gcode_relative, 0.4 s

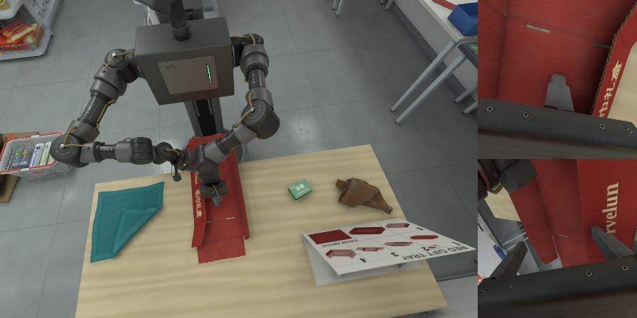R 416 -5 87, 0 69 -72, 0 -72 -69, 110. L 575 25 17, 32 1 -95, 1 -100 0, 0. Base. Camera 874 98 995, -45 5 -89, 15 99 -2

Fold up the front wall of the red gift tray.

T1 G91 G1 X0.4 Y-21.2 Z13.1 A0.0 B0.0 C0.0 S109.6
T2 G91 G1 X0.0 Y0.0 Z0.0 A0.0 B0.0 C0.0 S0.2
M100 (base) 0.1 0.0 0.0
